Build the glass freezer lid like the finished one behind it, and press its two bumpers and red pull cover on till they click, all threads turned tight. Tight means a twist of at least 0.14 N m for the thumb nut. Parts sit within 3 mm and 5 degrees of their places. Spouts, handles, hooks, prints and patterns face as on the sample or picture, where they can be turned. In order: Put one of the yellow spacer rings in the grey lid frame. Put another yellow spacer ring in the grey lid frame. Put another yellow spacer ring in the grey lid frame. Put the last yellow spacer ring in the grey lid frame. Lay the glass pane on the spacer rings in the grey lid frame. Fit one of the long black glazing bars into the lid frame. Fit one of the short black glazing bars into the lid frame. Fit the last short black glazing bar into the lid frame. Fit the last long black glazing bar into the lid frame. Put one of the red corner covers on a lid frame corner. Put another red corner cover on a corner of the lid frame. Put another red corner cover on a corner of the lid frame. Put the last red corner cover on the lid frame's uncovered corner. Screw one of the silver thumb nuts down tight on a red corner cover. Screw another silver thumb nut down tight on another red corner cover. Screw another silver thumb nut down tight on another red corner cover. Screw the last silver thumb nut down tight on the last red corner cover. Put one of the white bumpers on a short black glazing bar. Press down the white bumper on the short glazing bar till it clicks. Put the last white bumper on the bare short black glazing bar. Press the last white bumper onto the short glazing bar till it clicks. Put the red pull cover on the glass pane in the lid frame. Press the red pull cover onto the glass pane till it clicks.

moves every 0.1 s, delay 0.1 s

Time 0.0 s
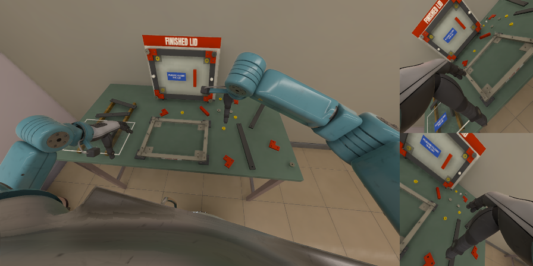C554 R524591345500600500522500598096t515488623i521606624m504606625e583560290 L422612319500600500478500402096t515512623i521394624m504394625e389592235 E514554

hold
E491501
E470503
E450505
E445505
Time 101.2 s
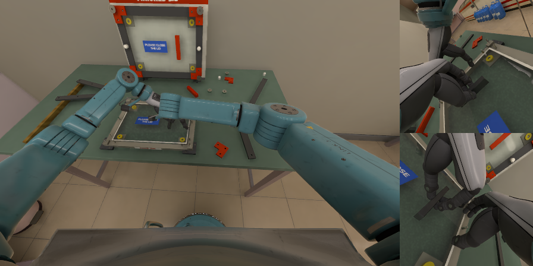C555 R484618349515599503510495599059t515510624i524584625m506584625e545566302 L465618351515599503402514511005t517465624i524445625m506446625e411577289 E500555

hold
hold
Lt499464481i492516492
hold
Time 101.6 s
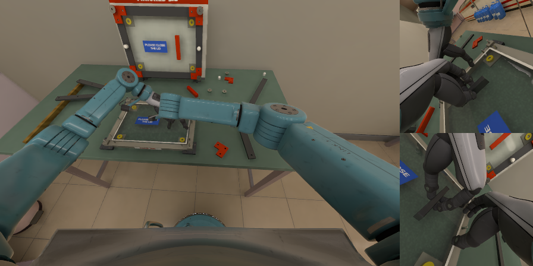C555 R484618349515599503510495599059t515510624i524584625m506584625e545566302 L465618351515599503402514510004t518465624i528445625m506446624e411577289 E500555

hold
R500500501 L500500501i497518491
R500500502500499500500 L500499502500499499500
L500499501
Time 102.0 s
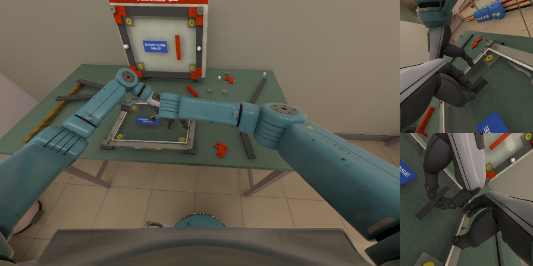C555 R484618350515599503510495599059t515510624i524584625m506584625e545566302 L464618351515599503402515511004t516465624i521445625m506446625e411576289 E500555

hold
hold
L500500500
L500501499
L500502499
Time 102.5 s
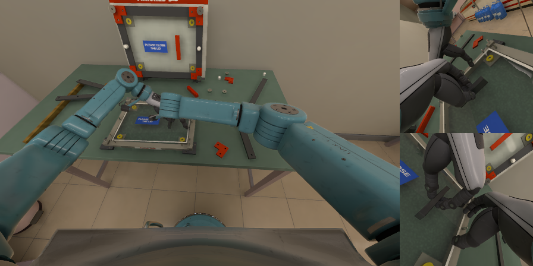C555 R484618350515599503509495599059t515510624i524584625m506584625e545566302 L464618351515599503402515510004t516465624i521445625m506446625e411577289 E500555

L500503500
L500503500
L500502500500500500500
hold
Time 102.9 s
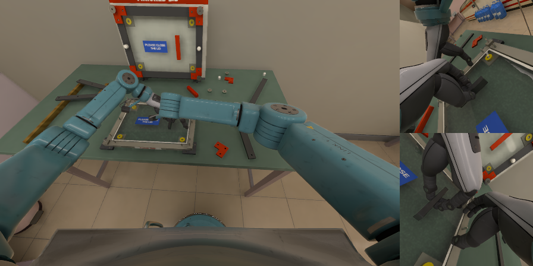C555 R484618350515599503509495599059t515510624i524584625m506584625e545566302 L464619351515599503402515510004t516465623i521445625m506446625e411577289 E500555

hold
L500498500
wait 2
Lt500464482
L500498500500500500500
hold
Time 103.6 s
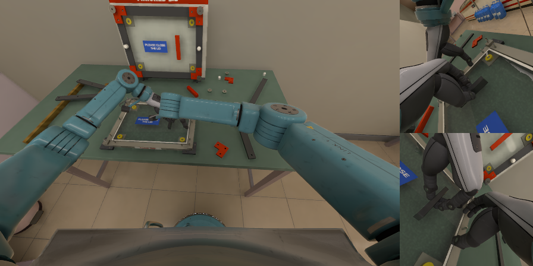C555 R484618350515599503509495599059t515510624i524584625m506584625e545566302 L464619351515599503402515510005t515465624i521445625m506446625e411577289 E500555

L500498500
hold
hold
L500502500t499481493i500509497m499510495
Lt500500499i500501500m500501500
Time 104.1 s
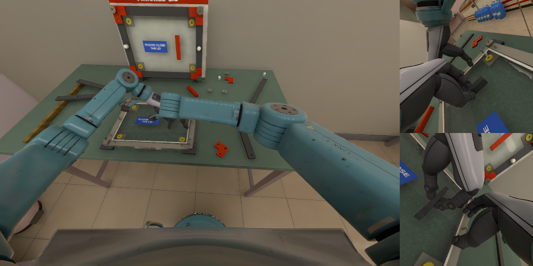C555 R484618350515599503509495599059t515510624i524584625m506584625e545566302 L464619351515599503402514510005t515465624i522444625m506445625e411577289 E500555

Lt500501500i500499500m500499500
Lt500501500i499499500m500499500
Lt500501500i499498499m500498499
Lt500502499i499497499m500498499
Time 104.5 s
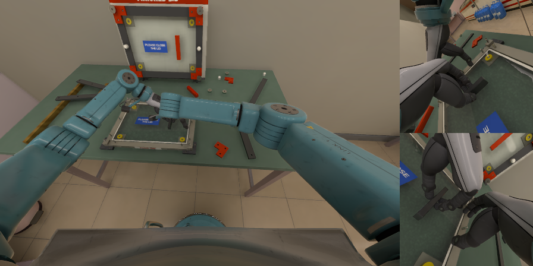C555 R484618350515599503509495599059t515510624i524584625m506584625e545566302 L464619351515599503402515510010t516468624i521442625m506443625e411577289 E500555

Lt499504500i501494500m500493500
Li502495501
R500495500t500505500i500495500m500495500 L500496500t500501501i502497501
R499487500 L500488500m501499500
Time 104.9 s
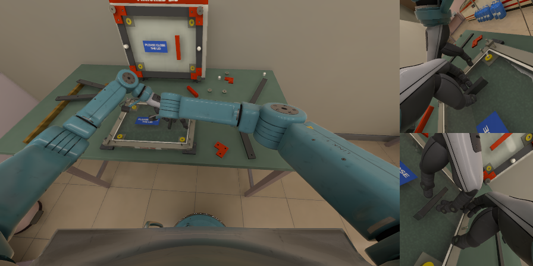C555 R484617350515599503509495599057t515511625i524583625m506583625e545566302 L464618351515599503402515510019t515471624i523437625m506437625e411577289 E500555

R499480500i500495500m500495500 L500480500
R500477500t500504500i500495500m500495500e501482506 L500476500i501500500
R500479500t500504500i500495500m500495500e502479507 L500476500
R501483500t500504500i500496500m500496500 L499480500
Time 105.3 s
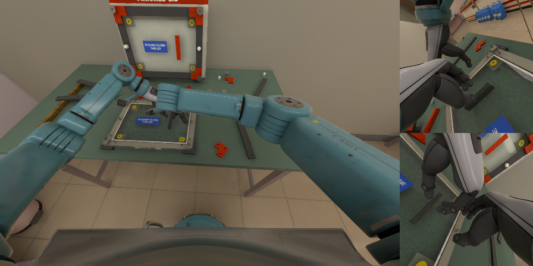C555 R484608350515599504509495599045t515516625i524576625m506576625e545560305 L464609351515599503402515510019t515471624i524437625m507437625e409574290 E500555

R500490499t501500500i500499500m500499500 L499487500
R500495500t501506499i500497500m500496499 L500494500
Rt500502500i500499500m500499500
Rt500505499i500497499m500497499
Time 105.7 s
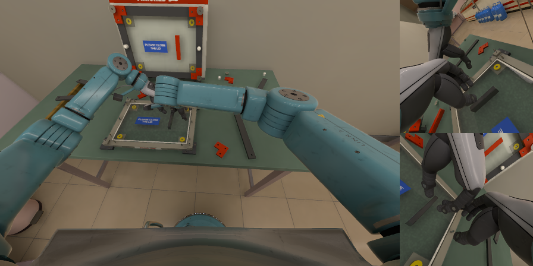C555 R484606350515599503509495599037t516521624i524573625m506573625e546558305 L464606351515599503402515510019t515470624i524437625m507437625e409573291 E500555

Rt499499500i500501500m500501500
Ri500501500 B501499501
B507496506
B518489515
B531481525
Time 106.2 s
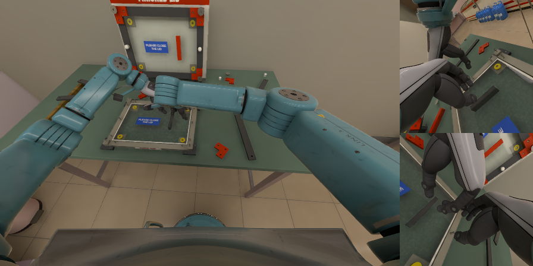C555 R484605350515599504509495599038t515520624i524574625m506573625e546558306 L464605351515599503402515510019t515470624i524437625m507437625e409573292 E500555

B542475533
B547472537
L500500501 B548471538
B544473536
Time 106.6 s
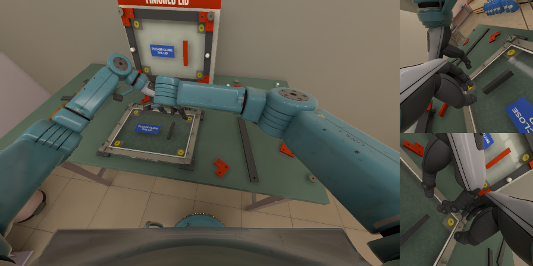C555 R484606350515599503509495599039t515520624i524574625m506573625e546558305 L464606351515599503402515510019t515470624i524437625m507437625e409573291 E500555

B537478531
B526484522
B513492511
hold
